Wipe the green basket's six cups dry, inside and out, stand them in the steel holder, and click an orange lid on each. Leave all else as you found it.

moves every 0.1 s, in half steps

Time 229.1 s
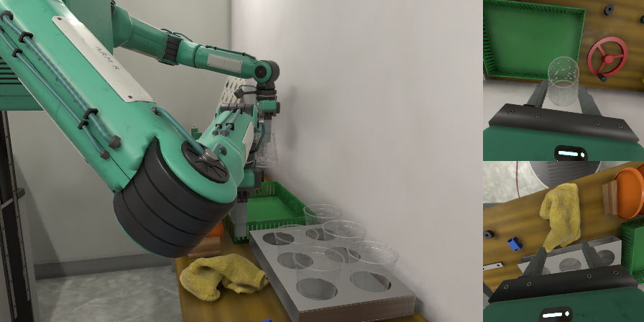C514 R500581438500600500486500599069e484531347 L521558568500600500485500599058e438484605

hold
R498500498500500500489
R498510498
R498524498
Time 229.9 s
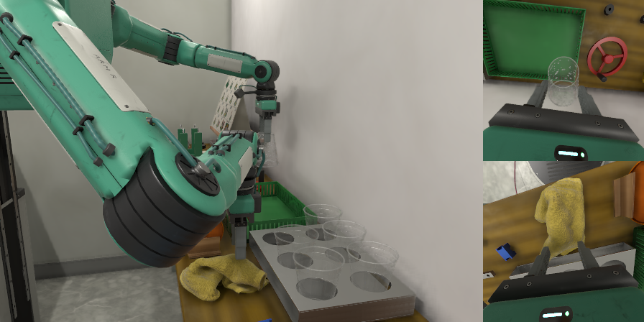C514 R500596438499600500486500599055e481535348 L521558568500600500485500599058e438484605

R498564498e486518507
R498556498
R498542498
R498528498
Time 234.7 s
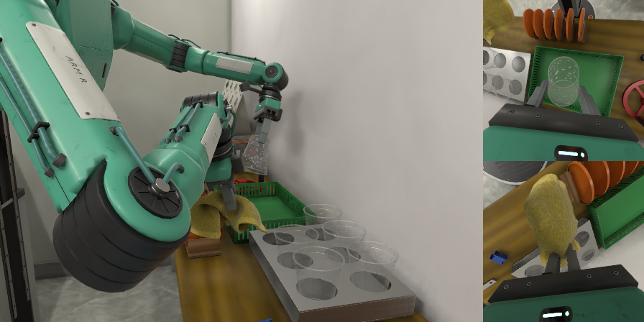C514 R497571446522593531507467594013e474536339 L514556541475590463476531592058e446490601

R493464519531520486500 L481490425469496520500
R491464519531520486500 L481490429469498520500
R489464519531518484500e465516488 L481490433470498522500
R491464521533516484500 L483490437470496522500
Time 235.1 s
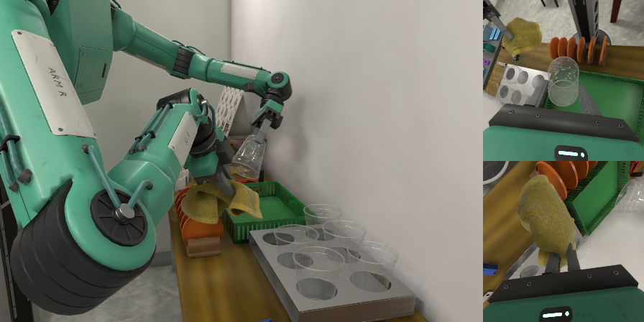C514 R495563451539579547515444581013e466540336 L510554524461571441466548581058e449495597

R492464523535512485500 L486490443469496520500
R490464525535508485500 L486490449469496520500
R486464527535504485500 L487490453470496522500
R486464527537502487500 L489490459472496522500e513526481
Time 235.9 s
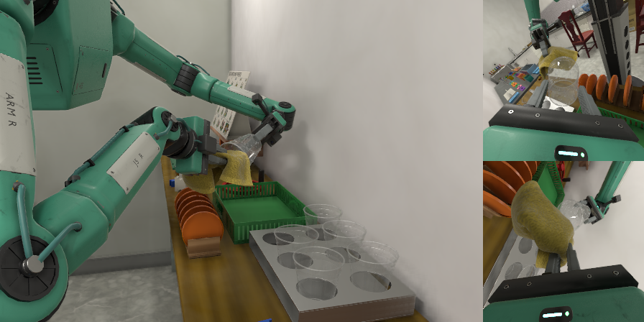C514 R491548464551536578503409540012e445548333 L507550507450521416442564551058e453509589

R484470529535490487500e464514503 L494488476469496520500
R484470527535492487500e457520511 L494490476471496520500
R486472527533492488500 L494490478471498520500
R503486538521494490500 L495490484477498516500e494540476
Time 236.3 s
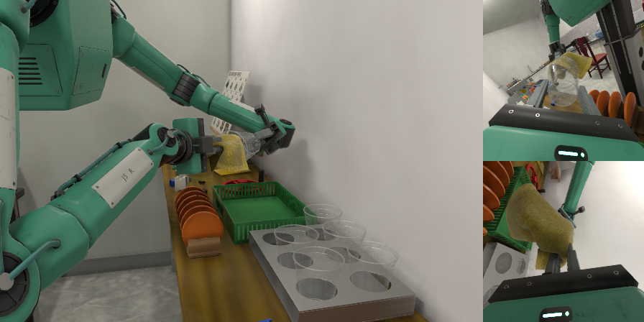C514 R488542471548512587493402518012e436552335 L506548503451495413432564535058e453517585

R519502547 L495492488487498509500e491534483
R526506552 L498496494494498504500
R526506550502500500500
R523506546
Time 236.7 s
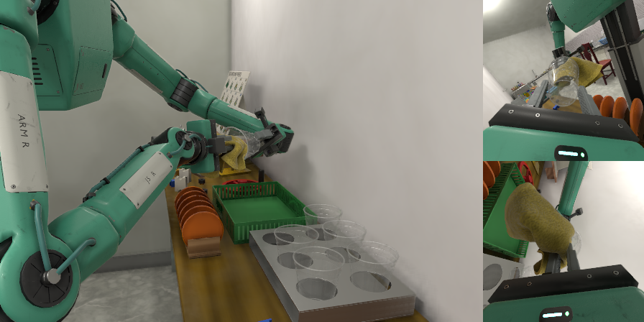C514 R494544482548510587492402516012e441557346 L506547502452490413429563532058e451521583

R521504543
R521502541
R521502539e531504540
R521504539
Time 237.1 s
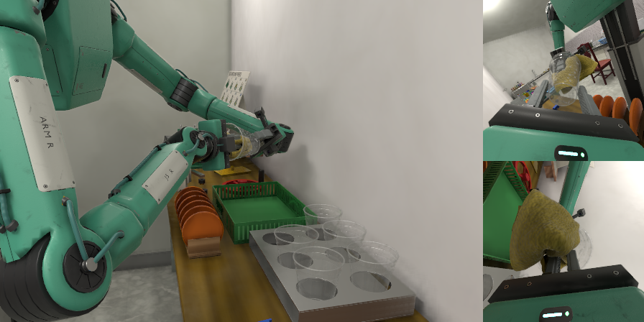C514 R499545490548510587492402516012e447559356 L506547502452490413429563532059e451521583

R519504537 L498498498503500508500
R512502527 L498498496521504541500e497512492
R507500516 L498498496542508575500e497516490
L498496494551510593500e500508494
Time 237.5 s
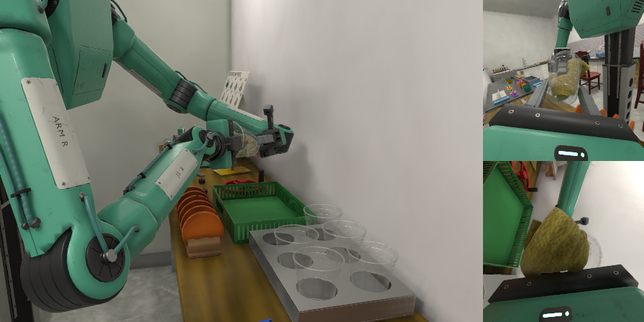C514 R503546497548510587492402516012e451559362 L505548502451490413414524545059e451523582

R498498500 L500496494553510596500e504502496
R496498500 L500496494553510594500e504502498
L500496494553508596500e502502498
L500496494553508596500e500502498
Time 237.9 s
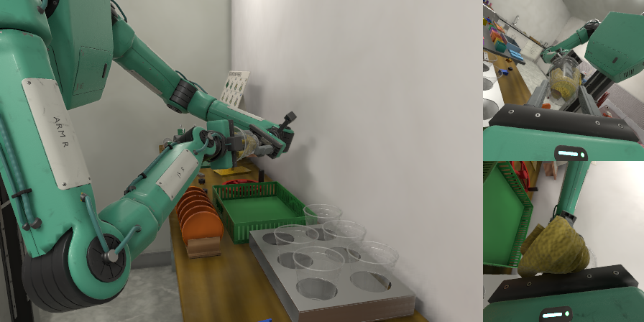C514 R503546497548511587492402517012e451560363 L505547502451489414431445546059e451523582

R494496498 L500498494553508596500e502502498
R489496489 L500498494553508596500
R484494475 L500498496551508589500
R475492458 L500498496532506554500
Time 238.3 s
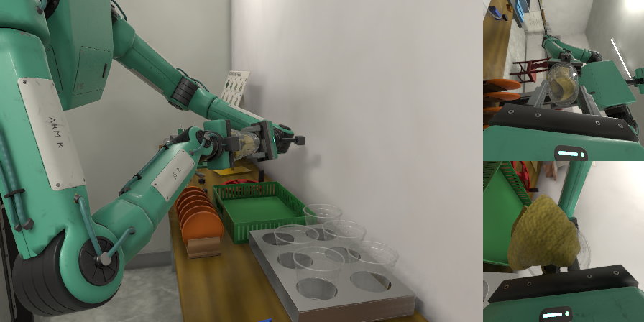C514 R501546494548511587492402516012e449559360 L506547502452489413487403520058e452520583

R468492442 L498498496511502517500
R463490432
R461490431e465482432
R458490425e459476427 L498500500504502494500
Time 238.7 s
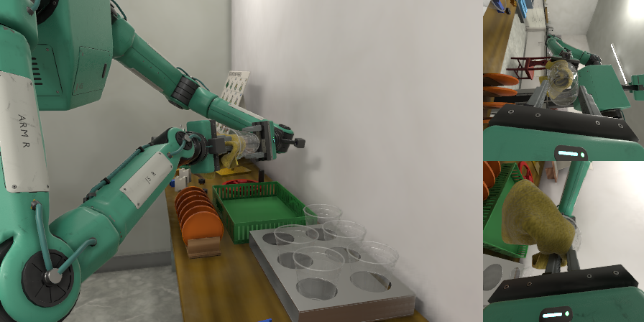C514 R493544479548511587492402516012e442557347 L505548502451490413490402517058e452520583

R458492417e442470422 L500500502509504489500
R465506410502506500500e417472428 L500500506515508483500
R478526411504514504500e392478446 L498502506518512475500
R503554426505524508500e375498487 L499504508520512472500
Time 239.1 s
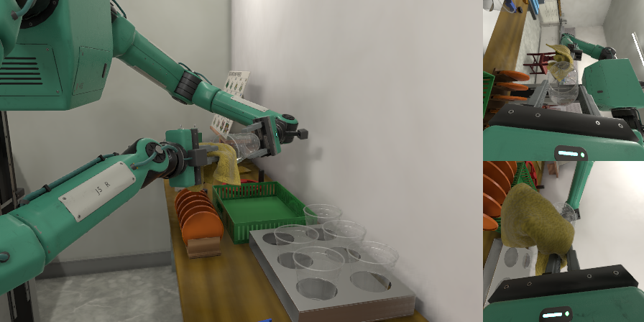C514 R487547460554511584495401516012e424551331 L506548503445508417475403507058e455516584

R526578442505530508500e372516529 L501504510522512472500
R533586459505530508500 L503504510522512472500
R532584472503524508500 L503504508522514472500
R525580484503518508500 L504506504522514472500
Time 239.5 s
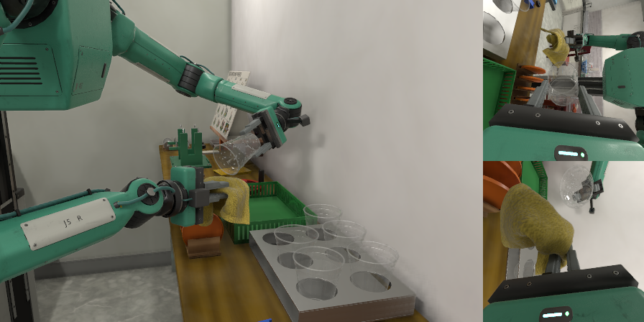C514 R494566452568512573503401514012e400554339 L507550505442533426456411495058e457510586

R520574493502510506500 L506506498522512470500
R514568499 L507508491520512470500
R510564503500502502500 L509510485520512472500
R510562505500504502500 L510512477522512472500
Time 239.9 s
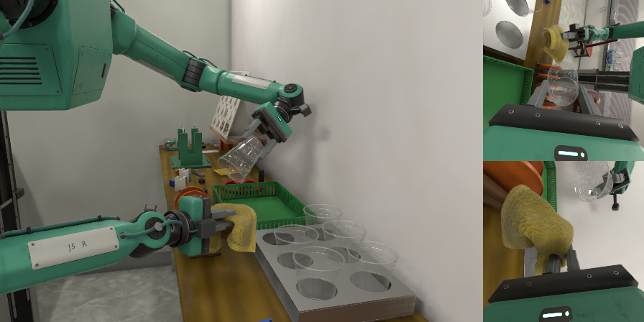C514 R497581452570513570505401513012e394558349 L509552503445556438437424486058e461505586

R511558507502508504500 L512514469522512472500
R517548507502518506500 L513518463522512472500
R519534507503526510500 L517518457522512472500
R514520505503524510500 L517520453522514472500
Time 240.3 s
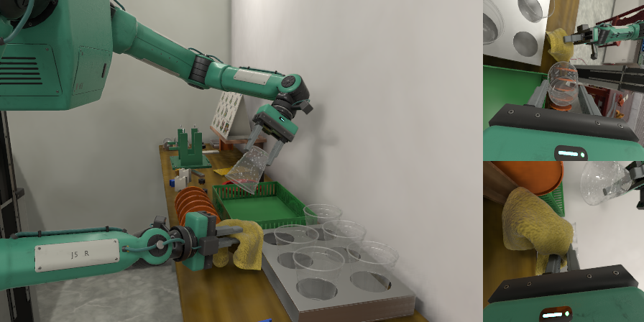C514 R501590454579515560511401510012e386561366 L512557495454576455421442482058e468503581

R508510501503518508500 L517518453522512470500
R504504498 L516520451522512470500
L518518449520512472500
L520518448520512472500
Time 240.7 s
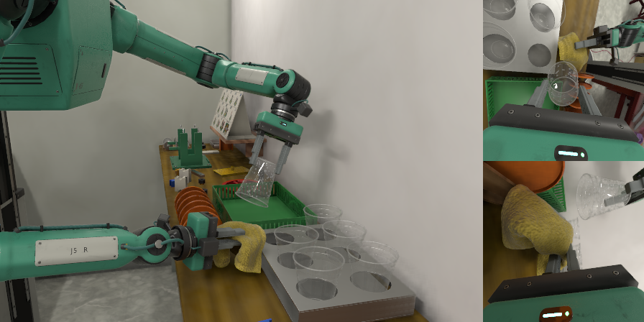C514 R502592454582516555513401509012e382561374 L516561485467589470410461482058e476502573

L520518450522512472500
R498498500500502502500 L519518453522512472500e542488449
L517522455522512470500e540488447
L515536461520512470500e532500448
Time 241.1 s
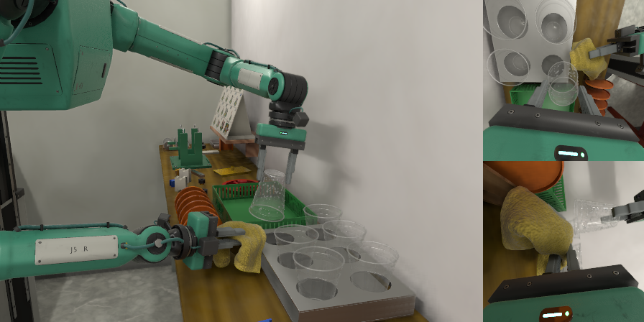C514 R502591454582517555514401509012e382561375 L521566475485598488402484487058e485500562

L514550469518512475500e525510452
L509552483515508481500
L504540496509504489500
L500522500504502496500
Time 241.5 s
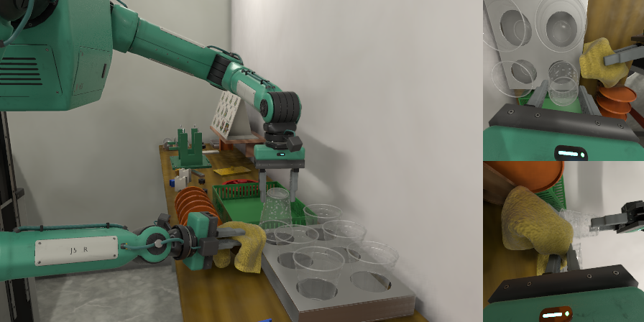C514 R502591454582517555514401509012e382561375 L524577471499600500400499492058e489502554

hold
hold
hold
hold
hold
R498500500
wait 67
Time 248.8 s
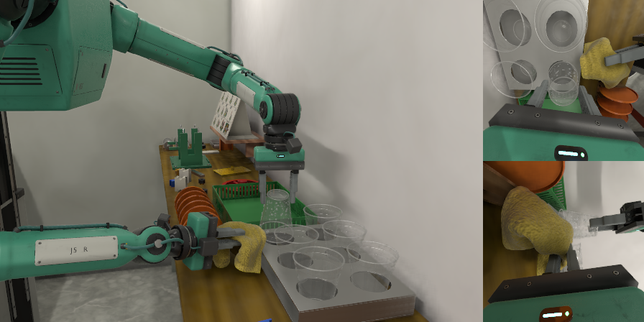C514 R502592454582517555514401509012e382561375 L523578471499600500400500492058e489503554

L498506500
L496514500
R502498500 L496516500
R508496501 L498514500
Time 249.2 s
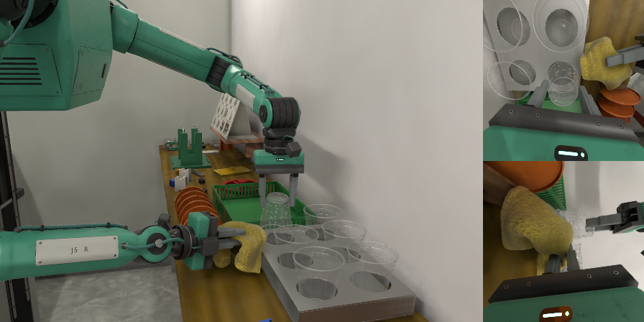C514 R503591454582517555514401509012e382561375 L523580471500600500400500492058e488504554

R518496503 L498508500
R527496506 L496504498
R527498514 L496502498
R524498522
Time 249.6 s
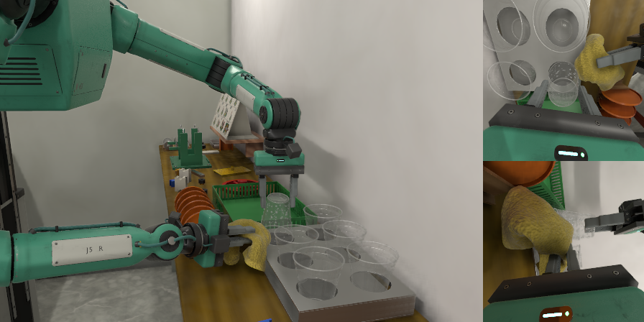C514 R509591457582517555514401509012e388563376 L524580471500600500400500492058e488504554

R516500521
R507502516
R501500508
R498498502
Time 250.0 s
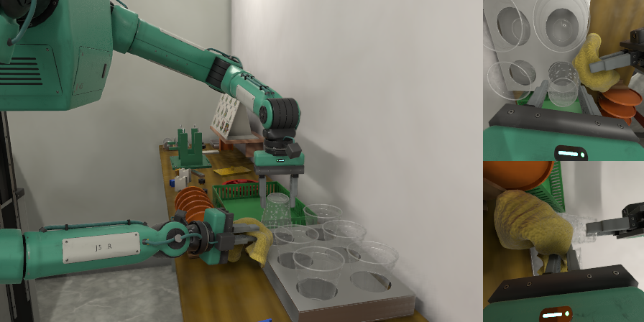C514 R511592460582517555514401509012e390564379 L524580471500600500400500492058e488504554

hold
hold
hold
hold
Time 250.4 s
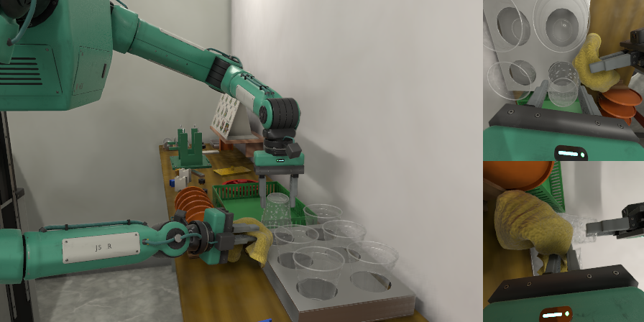C514 R510592460582517555514401509012e390564379 L524580471500600500400500492058e488504554

hold
R470498502
R446498506
R460498505
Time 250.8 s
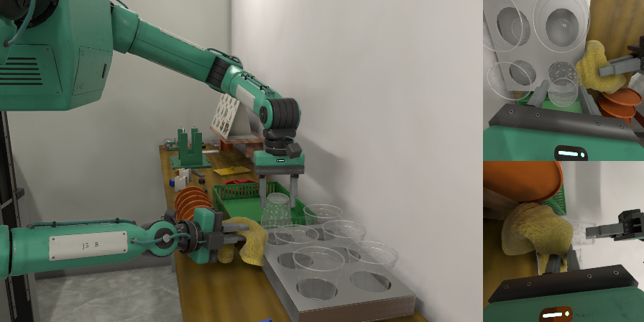C514 R504592461582517555514401509012e384563380 L523580471500600500400500492058e488504554

R486500501 L496506498
hold
R502500498 L498508498
R504498500 L496506498
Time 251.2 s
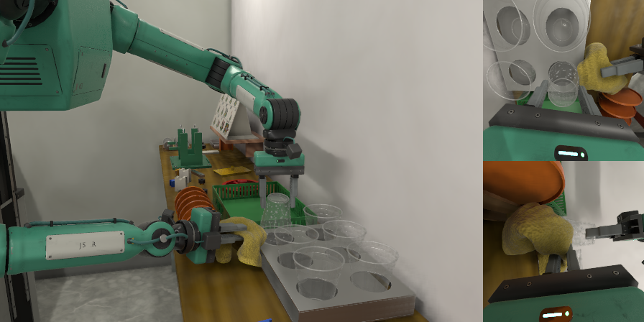C514 R504592461582517555514401509012e383562380 L524580471500600500400500492059e488505554

R506498504 L496502498
R515498507
R521498509 L496500498
R519498507
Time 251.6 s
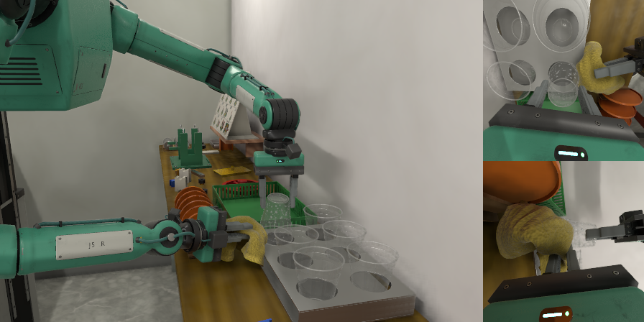C514 R507591462582517555514401509012e387563381 L523580471500600500400500492058e488505554

R510500503
hold
R500498500
hold
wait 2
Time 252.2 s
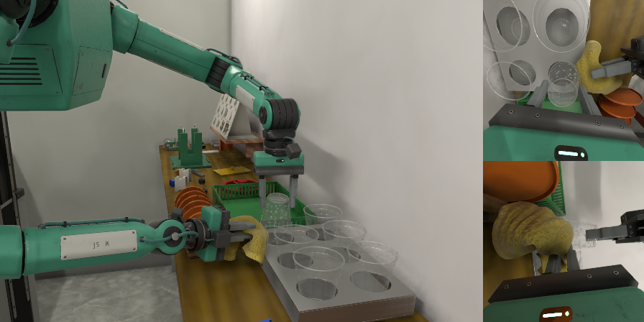C514 R508591463582517555514401509012e388564382 L523580471500600500400500492059e488505554

R471500508
R449500518
R463498513 L496504498
hold
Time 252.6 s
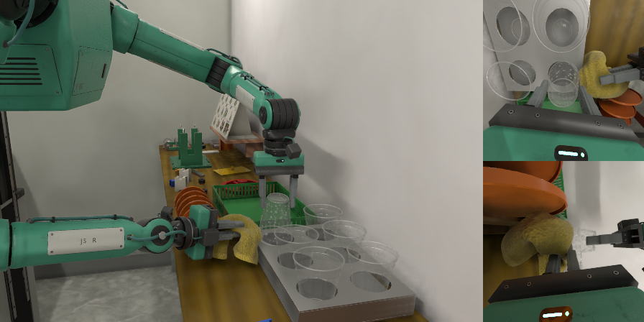C514 R502592465582517555514401509012e381562385 L523580471500600500400500492059e488505554

L498506498
L498508498
R502498500 L496506498
R508498501 L496502498
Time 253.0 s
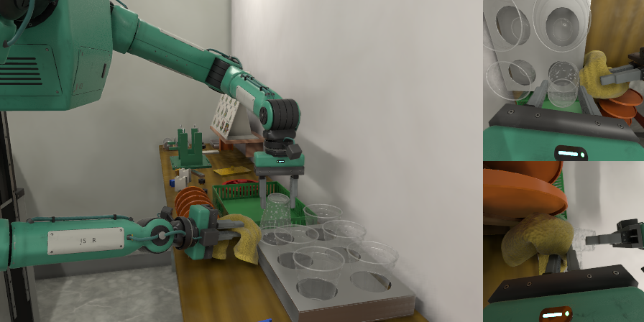C514 R502592465582517555514401509012e382562385 L524581471500600500400500492058e488505554

R516498503
R520498503
R518498501
R512498499
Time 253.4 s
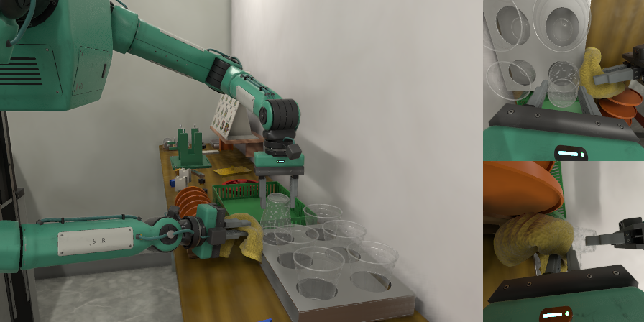C514 R506591466582517555514401509012e386563385 L524581471500600500400500492059e488505554

R504500500
hold
hold
hold
hold
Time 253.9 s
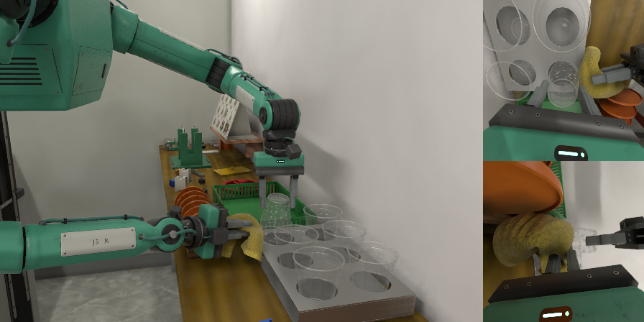C514 R507592466582517555514401509012e387564385 L524581471500600500400500492059e488505554

R475498514
R456498527
R466498523
L496504498
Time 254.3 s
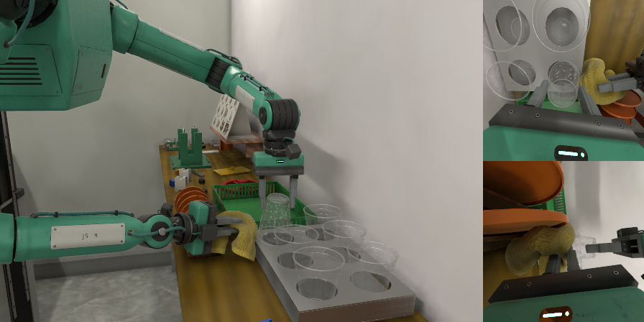C514 R501591471582517555514401509012e381562390 L523581471500600500400500492059e488505554

L498506498
L498508496
R504500498 L496504496
R508500497 L496502496
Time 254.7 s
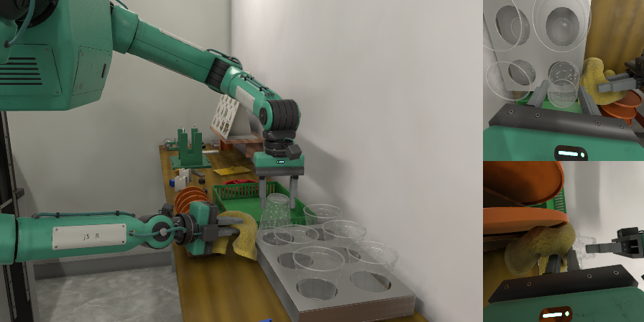C514 R502592470582517555514401509012e381562390 L524581471500600500400500492058e488505554

R516498497
R522498496
R520498497
R512498497
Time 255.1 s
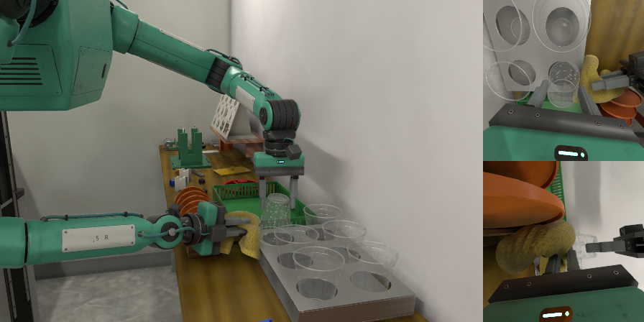C514 R506592470582517555514401509012e386563389 L524581471500600500400500492058e488505554

R504498498
hold
hold
hold
R480500522
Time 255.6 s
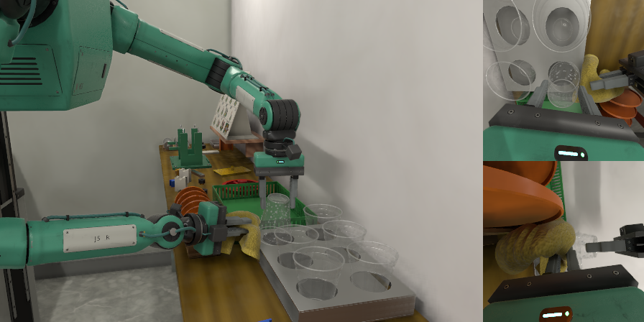C514 R506591470582517555514401510012e386564389 L524581471500600500400500492058e488505554

R463500539
R472498528
L496506498
hold
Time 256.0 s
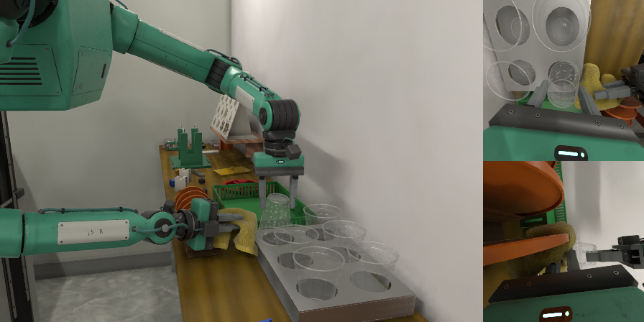C514 R502591475582517555514401510012e382562395 L524581471500600500400500492058e488505554

L496508496
R502500498 L496506496
R508500497 L494502496
R516498493
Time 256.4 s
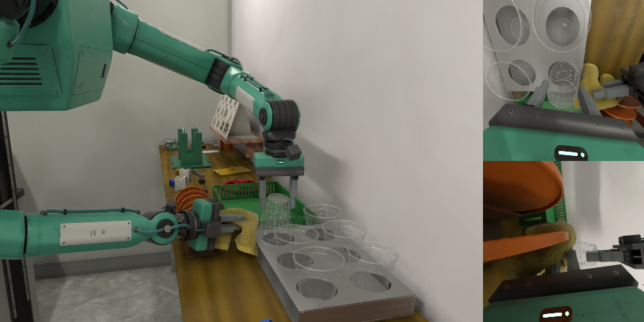C514 R503592475582517555514401509012e383562394 L523581471500600500400500492058e488505554

R519498491
R518498493 L496502498
R512498495
hold
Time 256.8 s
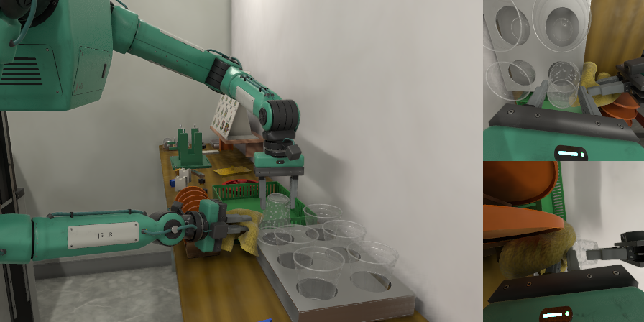C514 R507592474582517555514401509012e386563393 L524581471500600500400500492059e488505554

hold
hold
hold
hold
hold
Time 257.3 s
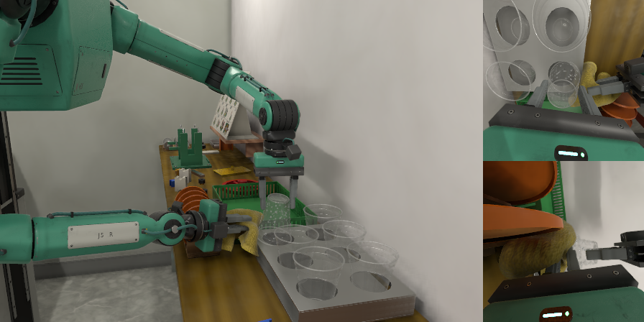C514 R507591474582517555514401509012e387564393 L524581471500600500400500492059e488505554

R486500523
R473500546
R479498536 L496504498
L496506498
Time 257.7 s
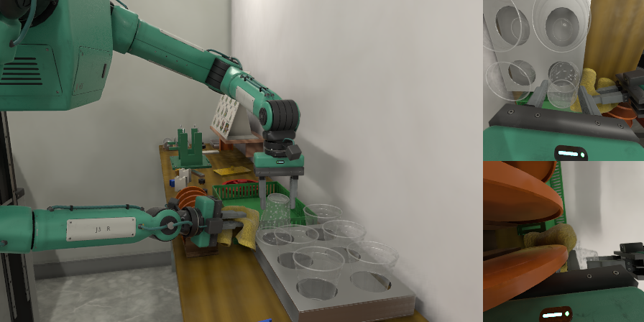C514 R503591480582517555514401510012e383562400 L524581471500600500400500492059e488505554

L496506496
L496508496
R504498496 L496506496
R508498493 L496502496
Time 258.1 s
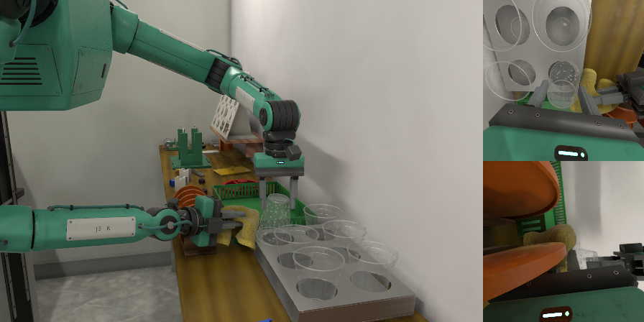C514 R503592480582517555514401509012e384562399 L524581472500600500400500492058e488505554

R513498489
R519498487
R517498487
R509500491
